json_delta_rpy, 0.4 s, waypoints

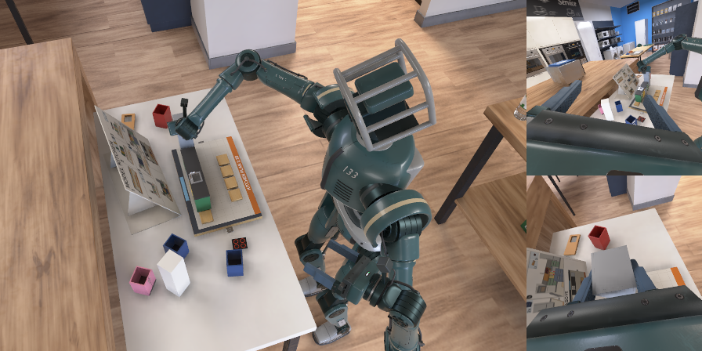R 504 -516 201, 0 -77 -63, -100 -2 1, 54. L 305 288 507, 58 -82 -7, -76 -50 -43, 110. Base. Camera 589 669 1411, -20 -57 -80, -95 31 2

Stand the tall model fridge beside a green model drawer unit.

{"right": {"position": {"x": -0.2, "y": 12.1, "z": -12.0}, "rotation": {"roll": -0.3, "pitch": -0.4, "yaw": -0.5}, "grip": 0.40}, "left": {"position": {"x": -0.1, "y": 0.1, "z": 0.0}}}
